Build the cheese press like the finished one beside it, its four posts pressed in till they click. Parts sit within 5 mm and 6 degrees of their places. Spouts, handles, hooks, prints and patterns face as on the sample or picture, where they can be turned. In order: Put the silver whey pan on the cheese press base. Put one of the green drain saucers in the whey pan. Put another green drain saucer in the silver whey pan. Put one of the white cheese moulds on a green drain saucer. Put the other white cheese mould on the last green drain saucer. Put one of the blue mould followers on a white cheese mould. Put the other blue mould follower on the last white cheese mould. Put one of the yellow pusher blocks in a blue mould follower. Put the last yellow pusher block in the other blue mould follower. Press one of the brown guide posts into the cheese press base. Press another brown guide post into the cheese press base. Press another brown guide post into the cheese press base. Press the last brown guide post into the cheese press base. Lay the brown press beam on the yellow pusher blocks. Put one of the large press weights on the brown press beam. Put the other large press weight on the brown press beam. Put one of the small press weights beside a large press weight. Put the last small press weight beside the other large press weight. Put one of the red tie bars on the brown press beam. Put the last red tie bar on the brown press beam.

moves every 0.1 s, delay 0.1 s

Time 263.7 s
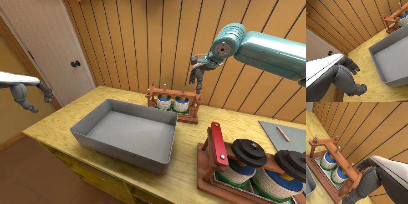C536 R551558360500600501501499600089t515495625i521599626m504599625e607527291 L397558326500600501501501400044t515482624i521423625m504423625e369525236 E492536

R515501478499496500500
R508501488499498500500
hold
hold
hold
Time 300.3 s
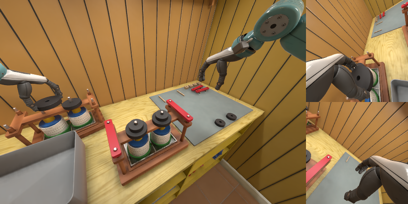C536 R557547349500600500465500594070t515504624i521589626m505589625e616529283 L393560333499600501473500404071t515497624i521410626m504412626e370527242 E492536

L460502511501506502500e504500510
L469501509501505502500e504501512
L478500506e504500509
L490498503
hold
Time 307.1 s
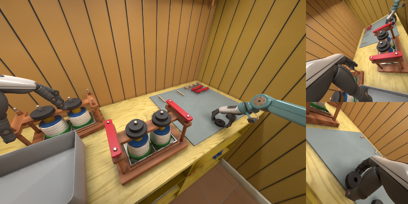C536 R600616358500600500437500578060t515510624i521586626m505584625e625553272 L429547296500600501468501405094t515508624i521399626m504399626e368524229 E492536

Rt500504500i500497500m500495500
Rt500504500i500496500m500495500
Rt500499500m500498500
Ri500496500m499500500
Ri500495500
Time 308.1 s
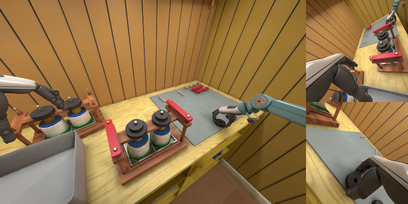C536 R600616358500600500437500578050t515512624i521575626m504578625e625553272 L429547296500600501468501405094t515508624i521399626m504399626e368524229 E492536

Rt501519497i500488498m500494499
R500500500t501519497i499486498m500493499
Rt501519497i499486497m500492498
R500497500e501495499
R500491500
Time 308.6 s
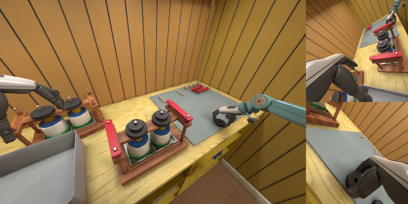C536 R600616358500600500437500578045t515515624i521574626m504576625e625553272 L429547296500600501468501405094t515508624i521399626m504399626e368524229 E492536

R497482500
R492474498
R484468496
R474463495
R466460494
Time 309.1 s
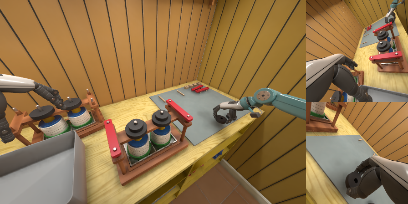C536 R597606357500600500437500578045t515515624i521574625m504576625e626549270 L429546296500600501468501405094t515508624i521399626m504399626e368524229 E492536

R465460494
R465460494500499501500 L500500500
R465461494
R465461493
R465461493500500500500e493487511
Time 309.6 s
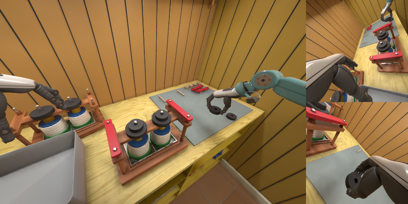C536 R578585354500600500437500578045t515515624i521574625m504576625e625544272 L429546296500600501468501405094t515508624i521399626m504399626e368524229 E492536

R465460493e492485512
R465460494
R465461494
R465461494
R466461493
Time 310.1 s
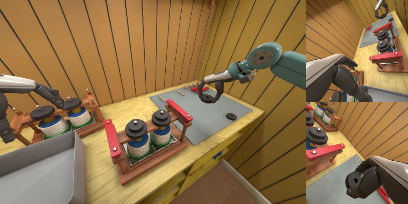C536 R560565350500600500437500578045t515515624i521574625m504576625e620537279 L429547296500600501468501405094t515508624i521399626m504399626e368524229 E492536

R466462493t503520497
R471468494
R478475496
R487484498
Re497493500
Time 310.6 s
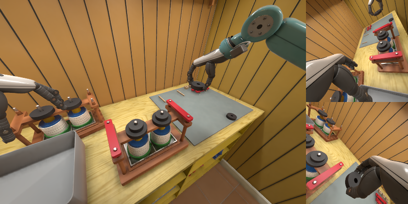C536 R544547347500600500437500578045t516514625i521574625m504575625e611529288 L429546296500600501468501405094t515508624i521399626m504399626e368524229 E492536

hold
hold
hold
Rt500520497i499488498 B500502504
B499506516
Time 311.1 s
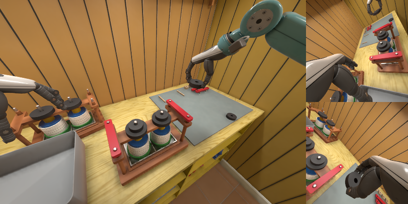C536 R543546347500600500437500578045t516514625i521574625m504575625e610527288 L429547296500600501468501405094t515508624i521399626m504399626e368524229 E492536

B497511533
B496516549
B495520560
B494522565
B494522565
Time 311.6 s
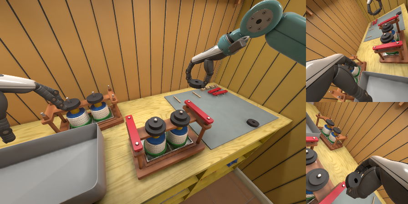C536 R543546347499600500437500578045t515514625i521574626m504575625e610528288 L429547296500600501468501405094t515508624i521399626m504399626e368524229 E492536

B495520560
B496516550
B497511536
B498506519
B499503509
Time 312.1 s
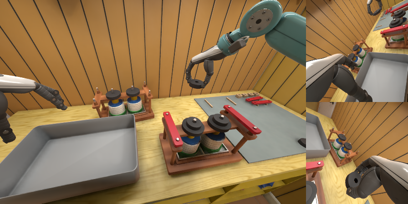C536 R543546347500600500437500578045t515515625i521574626m504575625e611527288 L429547296500600501468501405094t515508624i521399626m504399626e368524229 E492536

B501505515
B502510531
B502516548
B502520559
B502522565
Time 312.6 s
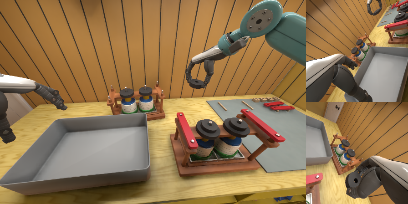C536 R543546347499600500437500578045t515514625i521574626m504575625e610528288 L429547296500600501468500405094t515508624i521399626m504399626e368524229 E492536

B502522565
B502521561
B502518553
B502513540
B501508524
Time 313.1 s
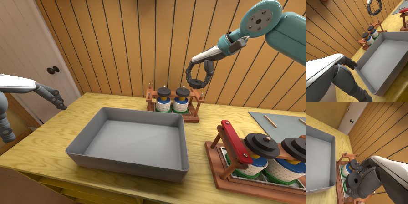C536 R543546347500600500437500578045t515515625i521574626m504575625e611527288 L429547296500600501468501405094t515508624i521399626m504399626e368524229 E492536

hold
hold
hold
hold
hold
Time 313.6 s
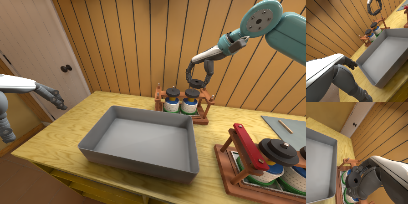C536 R543546347499600500437500578045t515515625i521574626m504575625e610527288 L429546296500600501468501405094t515508624i521399626m504399626e368524229 E492536

hold
hold
R496503510500504500500
R492508521500509500500
R487514532500514500500
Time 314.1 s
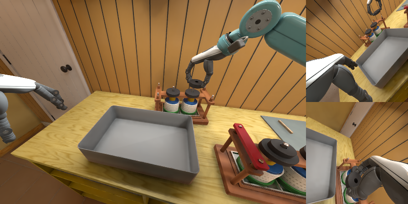C536 R542546348499600500439500579045t515514625i521574626m504575625e609528289 L429546296500600501468501405094t515508624i521399626m504399626e368524229 E492536

R484516540500517499500
R482518544500518499500
R482518545500519500500e464499522
R483519544500519500500e461497520
R484517542501518499500
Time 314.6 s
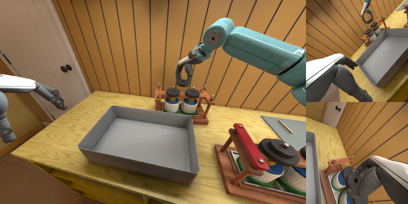C536 R534555369500600499465501594045t515515625i521574626m504575625e595527300 L429547296500600501468501405094t515508624i521399626m504399626e368524229 E492536

R486513534501515499500
R490510524501510500500
R496504513501505500500
R499500504501502500500
hold
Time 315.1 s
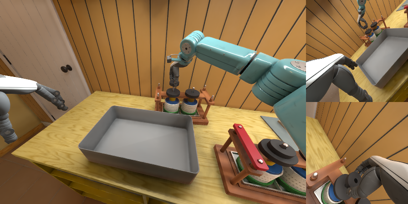C536 R528563385500600499486501599045t515515625i521574626m504575625e578529306 L429547296500600501468501405094t515508624i521399626m504399626e368524229 E492536

R500499499
hold
hold
hold
R501504500
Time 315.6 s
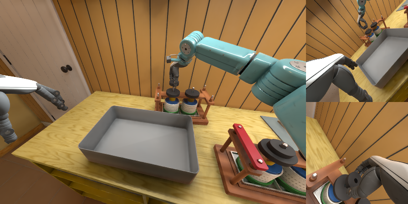C536 R528563385500600499487501599045t515515625i521574626m504575625e578529307 L429547296500600501468501405094t515508624i521399626m504399626e368524229 E492536

R501509501
R501511501
R500510500
R500506499
hold
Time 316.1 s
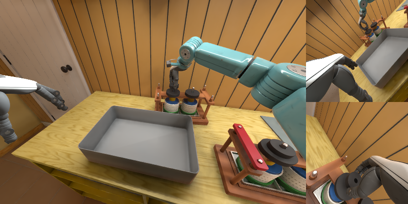C536 R528567385500600499487501599045t515515625i521574626m504575625e579531307 L429547296500600501468501405094t515508624i521399626m504399626e368524229 E492536

hold
hold
R500506500
R500514500
R500515500
R500510500
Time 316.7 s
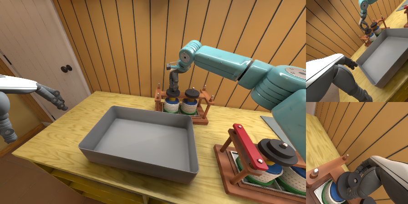C536 R528571385500600499487501599045t515515625i521574626m504575625e580533307 L429547296500600501468501405094t515508624i521399626m504399626e368524229 E492536

hold
R500501499
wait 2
R500500500t501515498i500491498m500495499
Rt500505500i500497500m500498500
Rt500499500i500501500m500501500
R500501500t500499500i500501500m500501500
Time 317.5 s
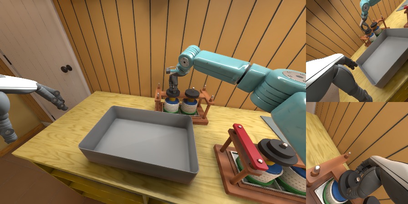C536 R528574385500600499487501599048t515513625i521575626m504576625e580534307 L429547296500600501468501405094t515508624i521399626m504399626e368524229 E492536

Rt500499500i500502500m500502500
R500499500t500498500i500502500m500502500
R500491500t500495500i500507500m500506500
R501481498t500492500i500511500m500509500
R505475488500497500500t500495500
R510473477500494500500m501505500e523486490
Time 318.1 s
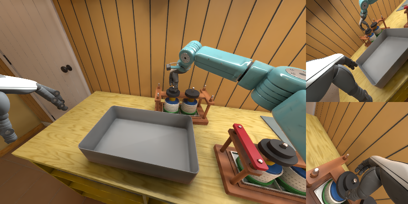C536 R529569384500600499486501599064t515506625i521585626m503585625e580533307 L429547296500600501468501405094t515508624i521399626m504399626e368524229 E492536

R515473466500491500500e533487485
R517476459500488500500e539491480
R519477455500487500500t500501500
R519477454499487500500
R519478455499488500500
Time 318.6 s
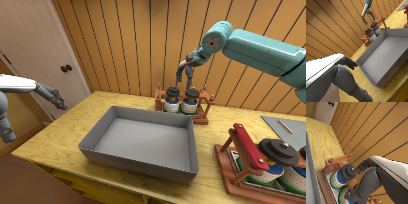C536 R537555364500600501468499595067t515506625i521588626m504588625e598527298 L429547296500600501468501405094t515508624i521399626m504399626e368524229 E492536

R517479458499489500500
R514483466499491500500
R510488476499493500500
R505495488499496500500
hold
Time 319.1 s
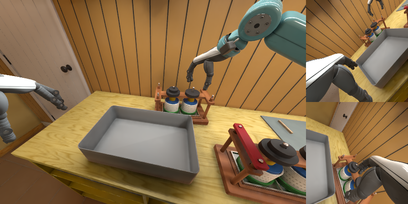C536 R545546347500600501453500588067t515506625i521588626m504588625e611527288 L429547296500600501468501405094t515508624i521399626m504399626e368524229 E492536

R500500500
hold
B500499499
B497492492
B492479479
B486465466
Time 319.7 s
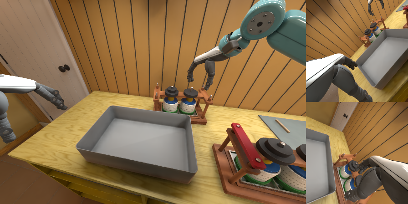C536 R545546346501600500452501588067t515506625i521588626m504588625e610527288 L429547296500600501468501405094t515508624i521399626m504399626e368524228 E492536

B482454456
B480449451
B480450451
B482455457
B486465466
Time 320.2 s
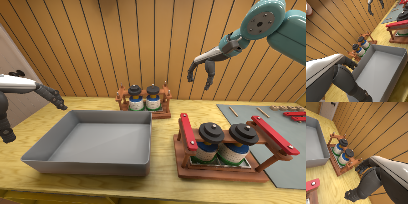C536 R545546346500600500452500588067t515506625i521588626m504588625e607527289 L429547296500600501468500405094t515508624i521399626m504399626e364524227 E492536

B492479479
B497491491
B499490491
B498477479
B496461465
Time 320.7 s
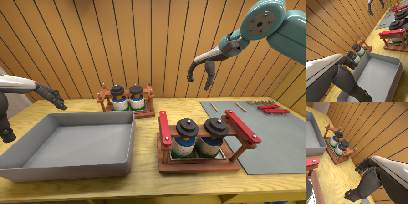C536 R545546346501600500452500588067t515506625i521588626m504588625e611527288 L429547296500600501468501405094t515508624i521399626m504399626e368524228 E492536

B493449456
B492444453
B493446454
B494453459
B495465469
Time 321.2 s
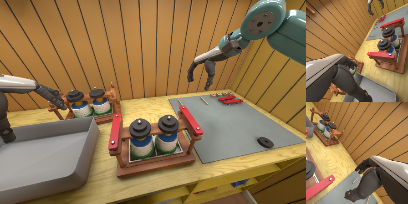C536 R545546346500600500452500588067t515506625i521588626m504588625e607527289 L429547296500600501468500405094t515508624i521399626m504399626e365524227 E492536

B497479482
B499491491
B502489489
B504476477
B505460463
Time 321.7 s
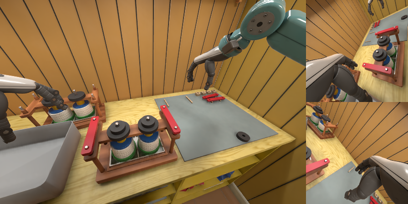C536 R545546346501600500452500588067t515506625i521588626m504588625e611527288 L429547296500600501468501405094t515508624i521399626m504399626e368524228 E492536

B505449453
B505445450
B505447452
B505455459
B504467470
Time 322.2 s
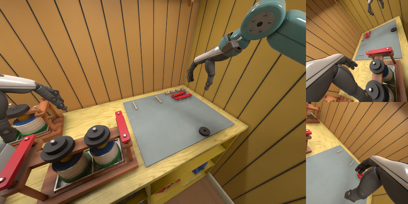C536 R545546346500600500452500588067t515506625i521588626m504588625e607527288 L429547296500600501468500405094t515508624i521399626m504399626e365524226 E492536

B502482484
hold
hold
hold
hold
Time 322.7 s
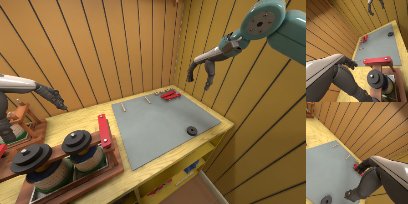C536 R545546346500600500452500588067t515506625i521588626m504588625e612527287 L429547296500600501468501405094t515508624i521399626m504399626e369524229 E492536

hold
hold
hold
R502513499500497500500
R504527498500493500500
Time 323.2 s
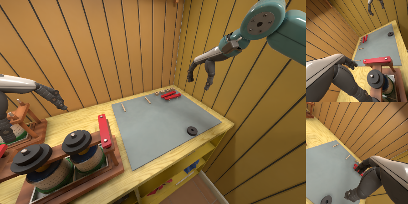C536 R545546346500600500452500588067t515506625i521588626m504588625e611527287 L429547296500600501468501405094t515508624i521399626m504399626e368524229 E492536

R507541498500490500500
R508550497500487500500
R509556497500486500500
R509557497500486500500
R509556496500486500500e510517488
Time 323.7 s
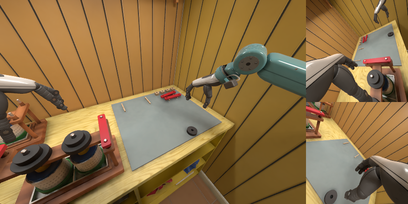C536 R548571345501600500435500576067t515506625i521588626m504588625e618538282 L429547296500600501468501405094t515508624i521399626m504399626e368524229 E492536

R508556496500486500500
R508555496500486501500
R508554497499487501500
R507543498500489500500
R505529498500492500500
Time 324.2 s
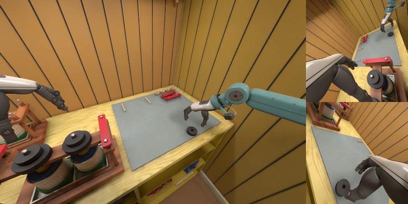C536 R553601343500600499418500557067t515506625i521588626m504588625e621548278 L429547296500600501468501405094t515508624i521399626m504399626e368524229 E492536

R502514499
hold
R500501500
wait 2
R500499500
hold
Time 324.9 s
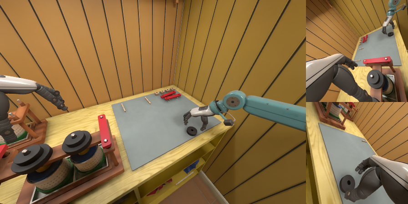C536 R554606343500600500415500553067t515506625i521588626m504588625e621551278 L429547296500600501468501405094t515508624i521399626m504399626e368524229 E492536

hold
hold
hold
R499500500
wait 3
R500508500
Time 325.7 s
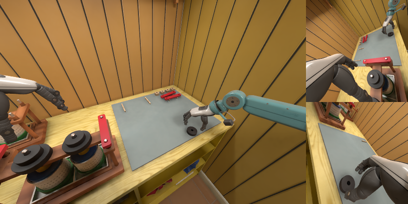C536 R553606343500600500415500553067t515506625i521588626m504588625e621551278 L429547296500600501468501405094t515508624i521399626m504399626e368524229 E492536

R499516500
R499519500501499499500
R500518500t500501500i500499500m500497500
R500515500t500503500i500497500m500495500
R500512499m500495500
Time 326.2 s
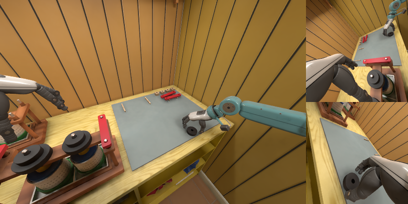C536 R553614343501600500415500552065t515506625i521587626m504586625e621553279 L429547296500600501468501405094t515508624i521399626m504399626e368524229 E492536

R500507500t500503500i500497500m500495500e500499501
Rt500503500i500497500m500495500
Rt500503500i500496500m500495500
Rt500503500i500496500m500495500
Rt500503500i500496500m500495500
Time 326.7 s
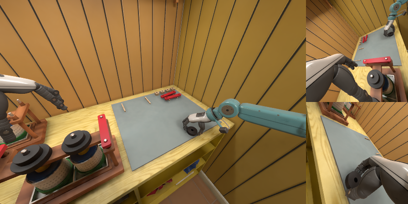C536 R553616343501600501415500552054t515511625i521582626m504578625e620553279 L429547296500600501468501405094t515508624i521399626m504399626e368524229 E492536

Rt500504500i500495500m499500500
Rt500504500i500494500
Rt500499500i500494500m500502500
Rt500502499i500497499m500498499
Rt501510499i500494499m500495499
